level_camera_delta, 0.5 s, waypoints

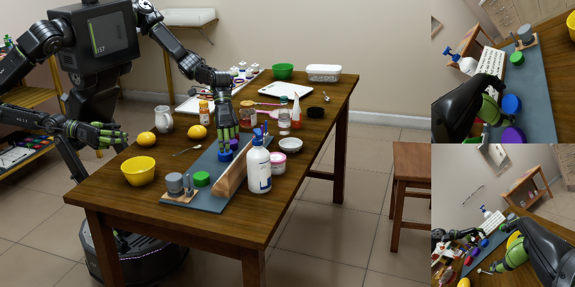R -371 602 1341, 88 26 39, 41 1 -91, 84, tips 15 -3 125, 23 95 127, 7 96 126, -10 40 66, -21 39 60. L -33 693 1375, 0 100 1, -10 -1 100, 65, tips 15 -7 125, 24 -87 126, 6 -87 125, -10 -40 66, -21 -39 60. Base. Camera 1514, -4 45 89, 100 9 0

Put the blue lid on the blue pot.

R500500500500500500499t500500500i501504498m500500500r500500500l500500500 L502507499500500500492t500493500i499503500m500504500r500500499l500500499 B500500500
